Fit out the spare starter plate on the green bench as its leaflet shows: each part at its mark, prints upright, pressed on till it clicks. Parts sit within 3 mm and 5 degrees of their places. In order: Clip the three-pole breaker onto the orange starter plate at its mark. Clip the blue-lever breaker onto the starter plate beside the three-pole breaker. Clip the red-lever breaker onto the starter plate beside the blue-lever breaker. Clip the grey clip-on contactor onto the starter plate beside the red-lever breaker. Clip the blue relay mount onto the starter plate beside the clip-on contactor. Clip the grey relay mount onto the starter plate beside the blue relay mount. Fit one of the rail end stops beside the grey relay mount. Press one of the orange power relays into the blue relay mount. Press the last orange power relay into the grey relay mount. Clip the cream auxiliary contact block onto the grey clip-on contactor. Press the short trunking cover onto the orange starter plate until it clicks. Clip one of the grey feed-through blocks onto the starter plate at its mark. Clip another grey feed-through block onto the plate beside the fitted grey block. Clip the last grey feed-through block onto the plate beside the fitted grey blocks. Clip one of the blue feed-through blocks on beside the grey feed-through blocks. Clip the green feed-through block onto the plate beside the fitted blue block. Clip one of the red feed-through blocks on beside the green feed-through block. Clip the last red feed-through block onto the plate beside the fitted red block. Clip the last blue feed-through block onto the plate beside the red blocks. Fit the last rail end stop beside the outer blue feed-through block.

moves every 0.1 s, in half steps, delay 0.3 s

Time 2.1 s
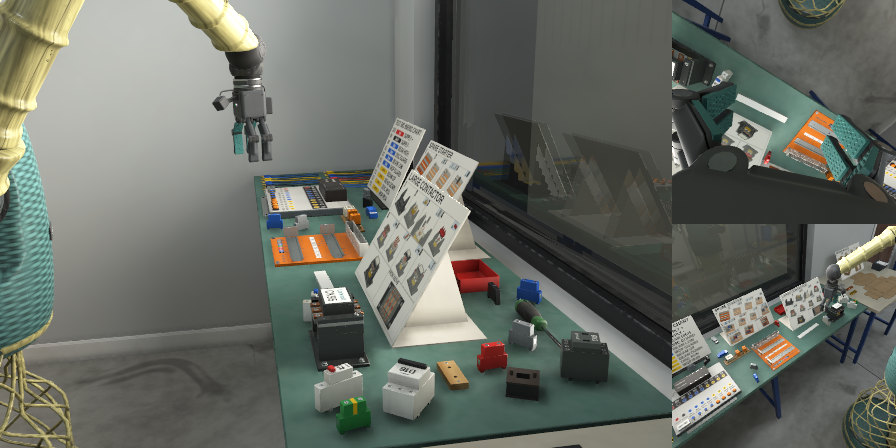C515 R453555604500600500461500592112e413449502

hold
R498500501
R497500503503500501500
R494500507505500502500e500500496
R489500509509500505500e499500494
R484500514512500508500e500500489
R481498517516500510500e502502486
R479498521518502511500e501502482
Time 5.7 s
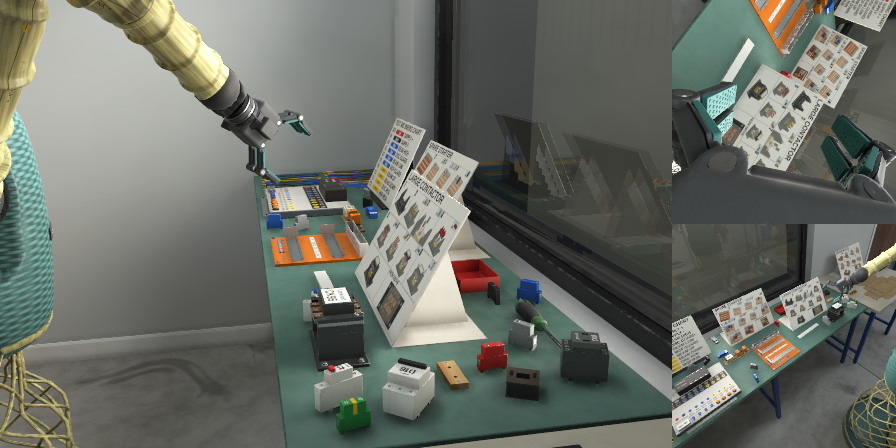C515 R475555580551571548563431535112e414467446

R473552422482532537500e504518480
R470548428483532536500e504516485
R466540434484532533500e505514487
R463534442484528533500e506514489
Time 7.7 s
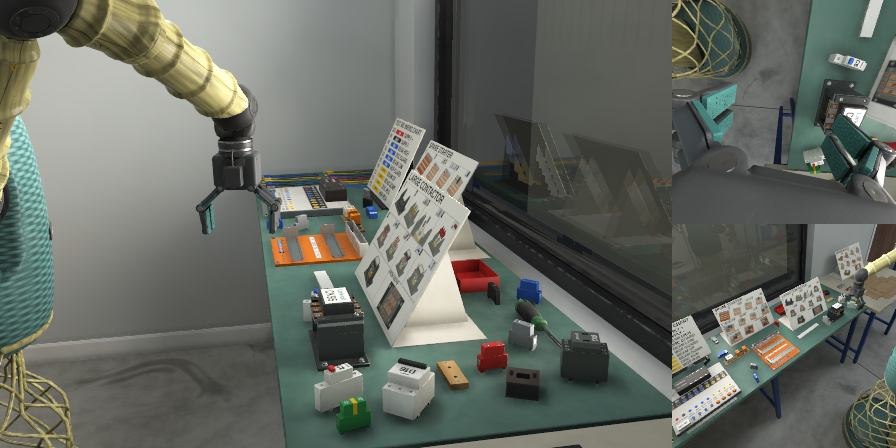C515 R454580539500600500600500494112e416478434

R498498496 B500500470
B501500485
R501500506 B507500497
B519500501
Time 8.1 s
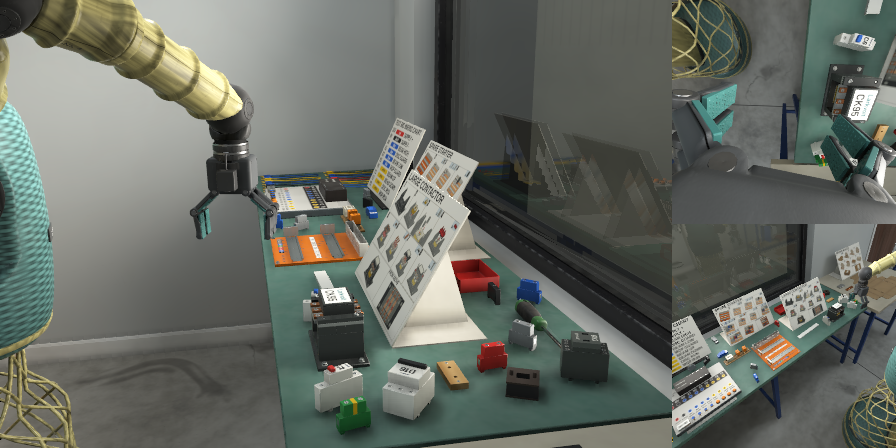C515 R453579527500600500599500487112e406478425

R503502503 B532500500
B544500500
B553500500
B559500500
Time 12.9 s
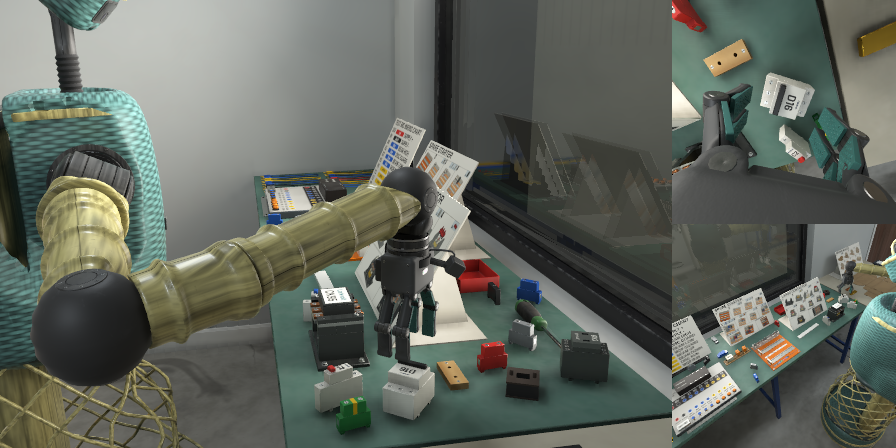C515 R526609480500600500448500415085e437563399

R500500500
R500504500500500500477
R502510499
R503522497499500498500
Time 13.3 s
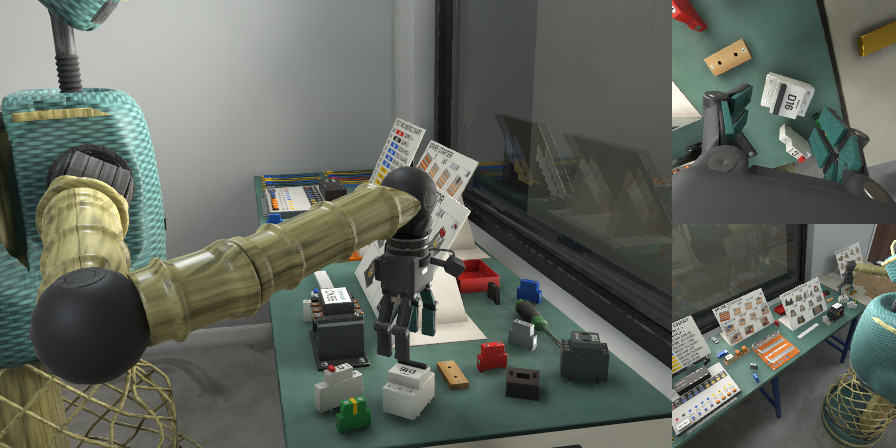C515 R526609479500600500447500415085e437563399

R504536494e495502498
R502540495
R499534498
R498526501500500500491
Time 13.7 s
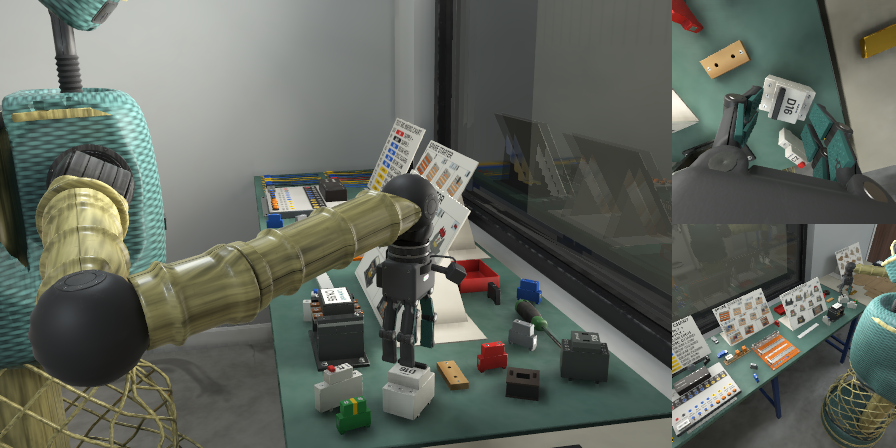C515 R526614478500600500447500415062e436564399

R499518503
R501510502500500500473
R500506500
hold
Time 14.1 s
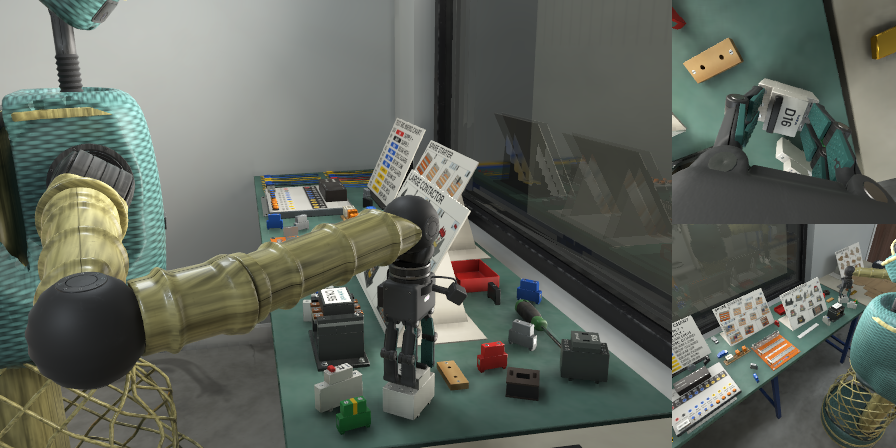C515 R526621478500600500447500415053e436564399

hold
R498490501
R499476503
R500462511
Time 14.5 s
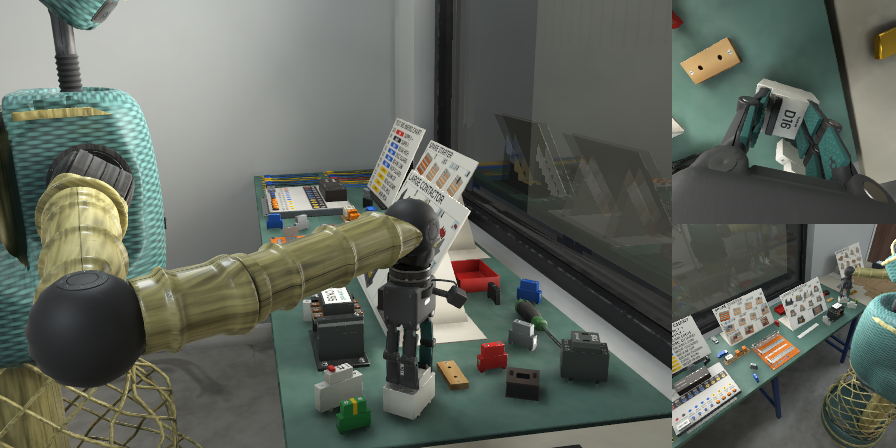C515 R526621478500600500447500415044e436564399

R499454522
R498444549499498498500
R494438575500494500500
R492438594498486501500
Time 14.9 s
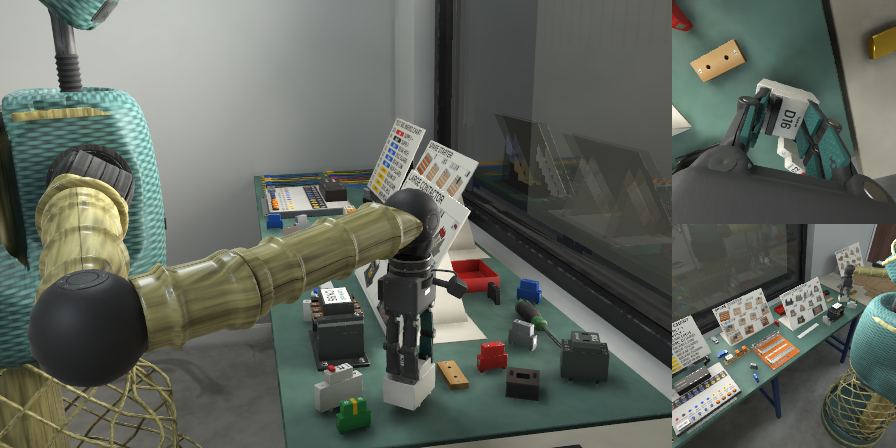C515 R527615480500600500447500415044e438562399

R491442601498480501500
R489446606500476500500
R487448607502474499500
R487452607502474499500e552422551
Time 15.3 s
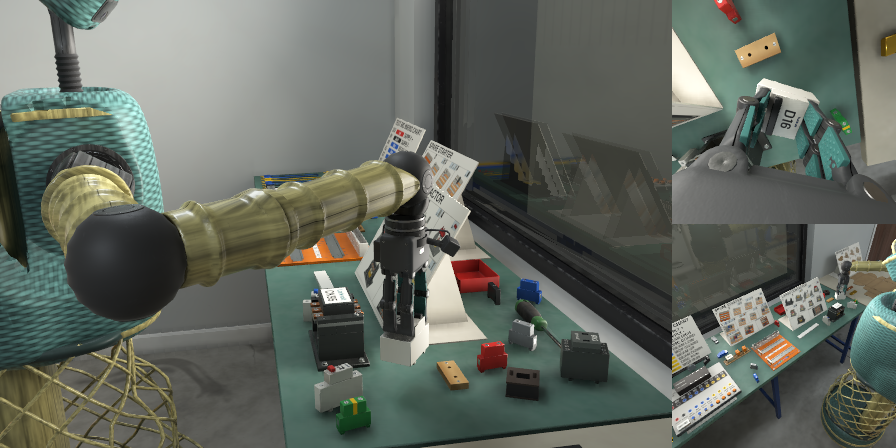C515 R525601500500600499457499409044e450540406

R486458605500472500500e554430557
R487464602501468502500e554432561
R487466598503468501500e551428569
R484468601503466501500e551432574
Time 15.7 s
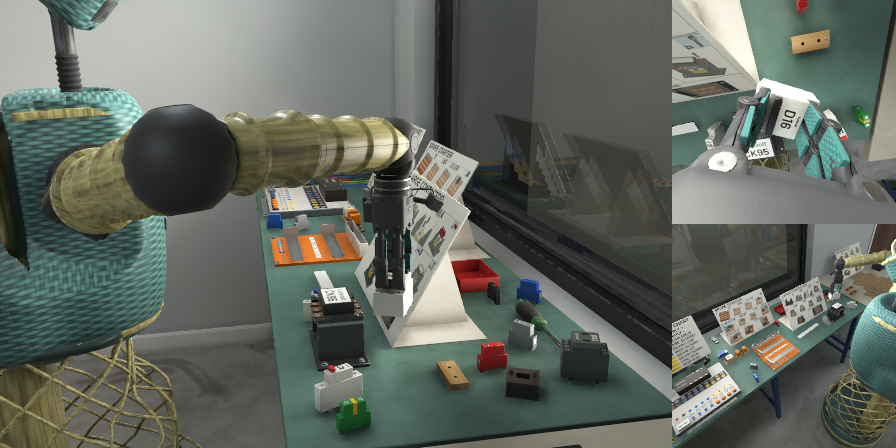C515 R523592521501600499474499403044e462520418

R481468609502464499500
R479472613500464500500
R480476610500464500500
R481480609503462501500
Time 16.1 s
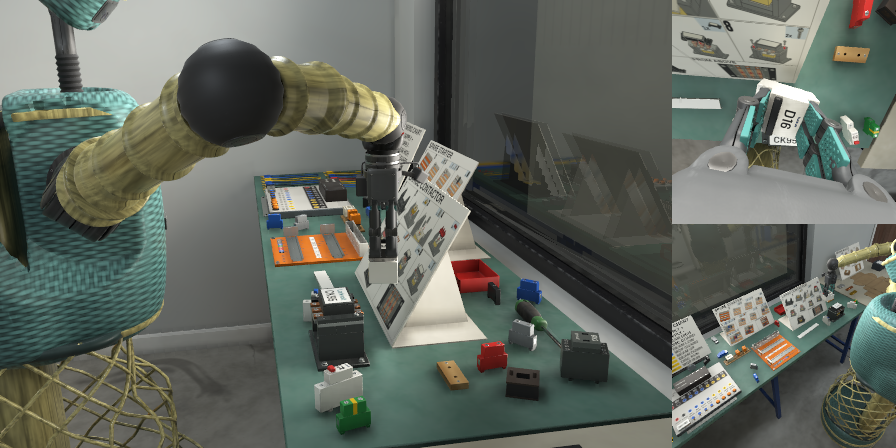C515 R520586543501600499499499400044e474505434

R480482610503462501500
R480486610502462499500e547474593
R478488611502460499500
R479492608501460502500
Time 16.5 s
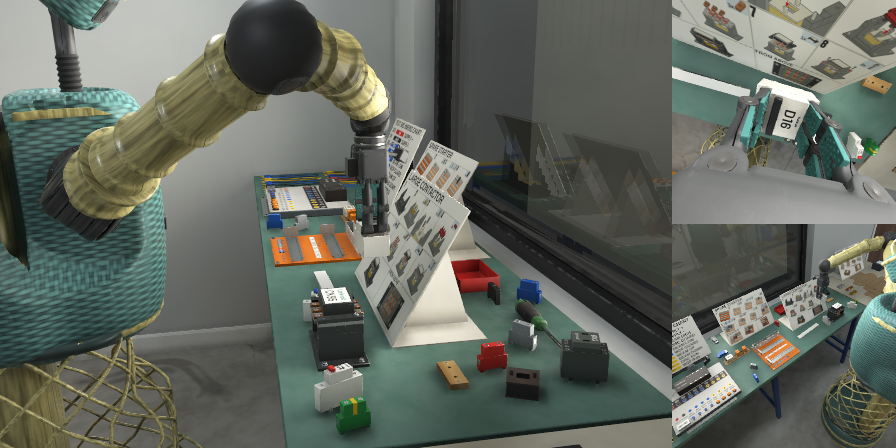C515 R515582566500600499526499404044e484494454

R479494608501462502500
R479498608502462499500
R479498608502460499500
R479502608502460499500
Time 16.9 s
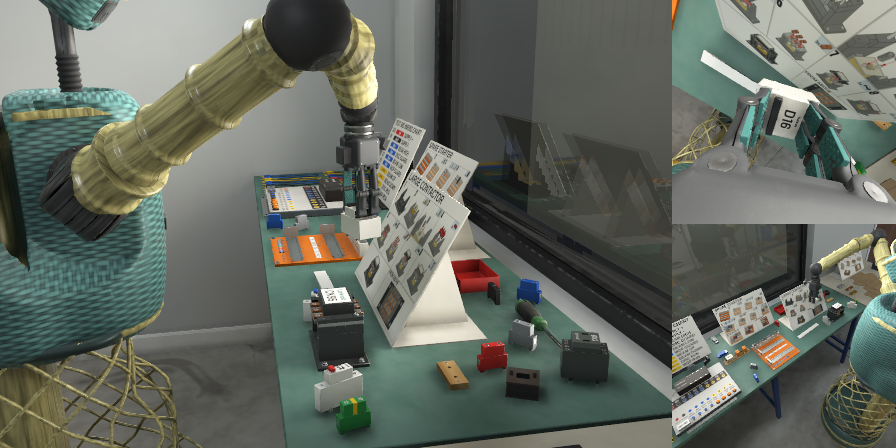C515 R511580590500600499553499415044e494490476

R479506608500462500500
R480508610500462500500e529516603
R478510611503462501500e528522601
R480516610503462501500
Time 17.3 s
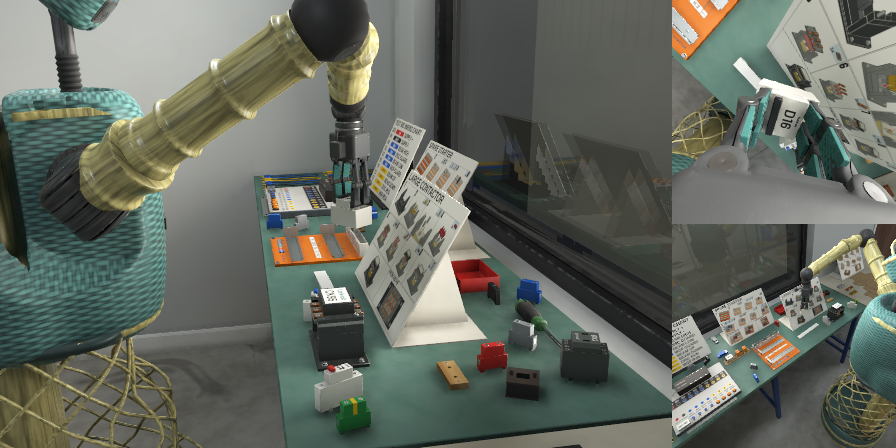C515 R506581613501600499575499434044e500489499

R480518610502462499500
R480520610502464499500
R479522608502464499500
R481524608502466499500
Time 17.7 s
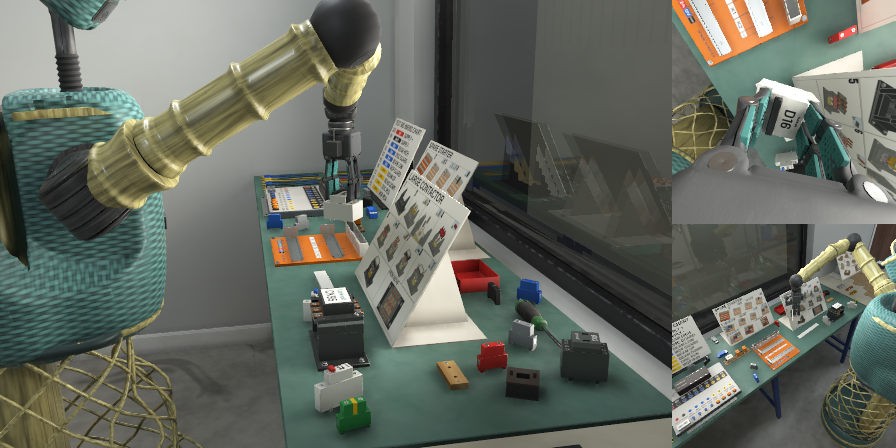C515 R502584637500600499590499457044e505493522

R483528609502468499500
R485530608502470499500
R485532608502470499500
R486536605500472500500
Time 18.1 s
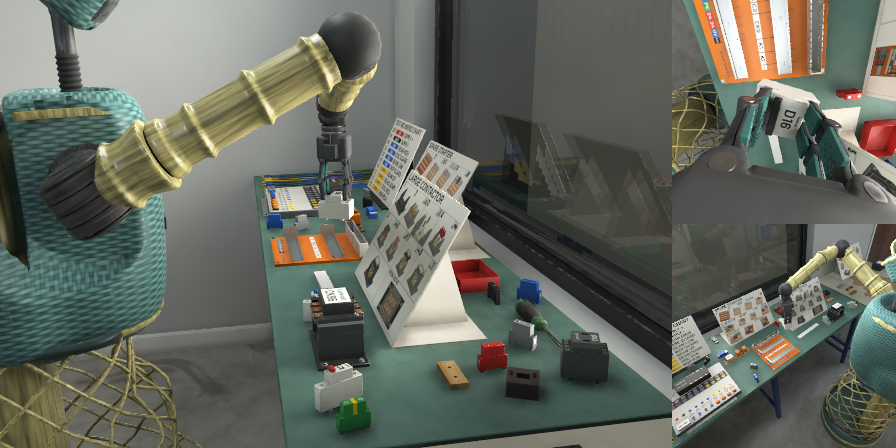C515 R497590660500600499598500481044e506500545

R488540604500474500500
R490544603502476499500
R493546600504478498500
R495548590502484499500
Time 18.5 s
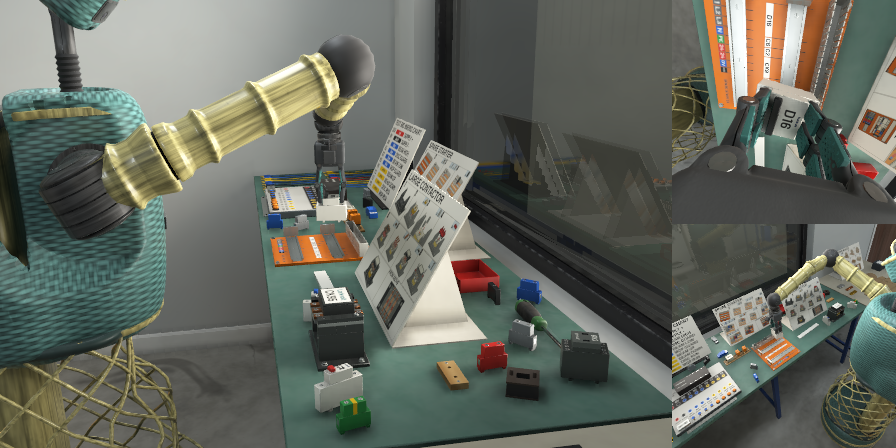C515 R494598683500600499600500502044e503510568

R495548577502492499500
R497542552
R501528526
R504512509
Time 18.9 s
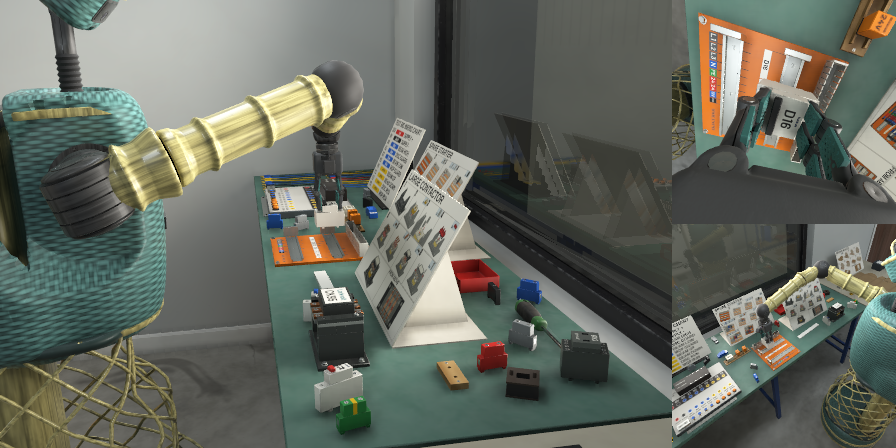C515 R492609702500600499599500514044e498522586

hold
hold
hold
hold
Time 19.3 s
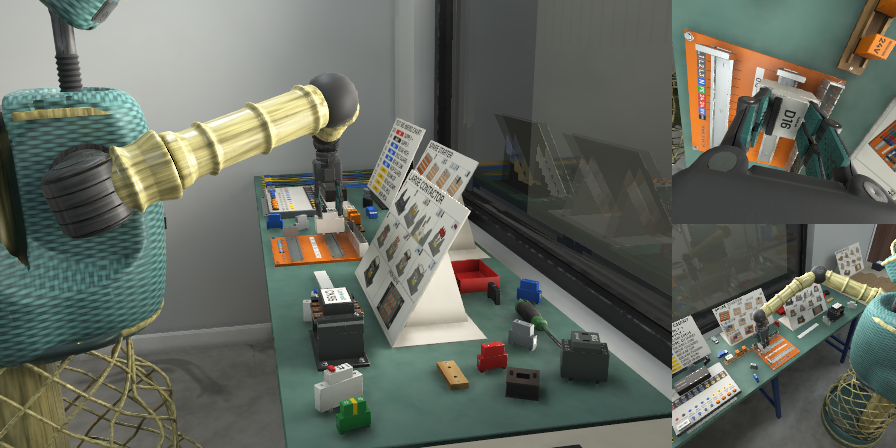C515 R493613706501600500599499514044e497525590

hold
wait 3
R499502503
R497506508501500502500
R496508511
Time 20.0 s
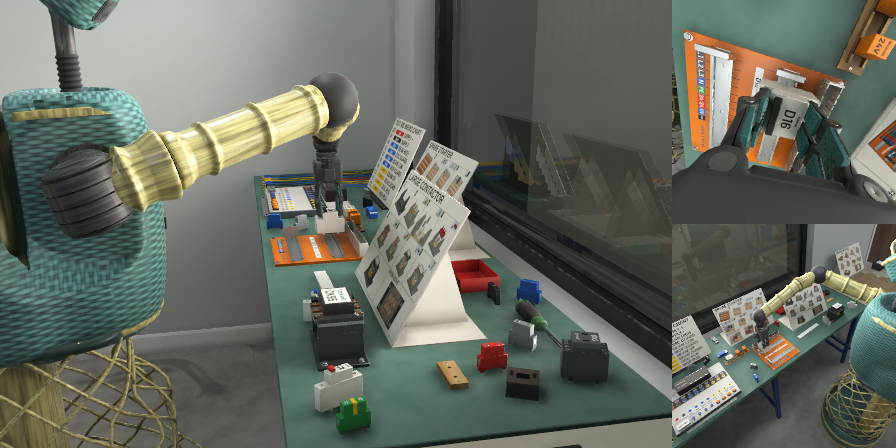C515 R493613706501600500599499514044e497525590

R498508510
R499510507
R499512503
R500514500
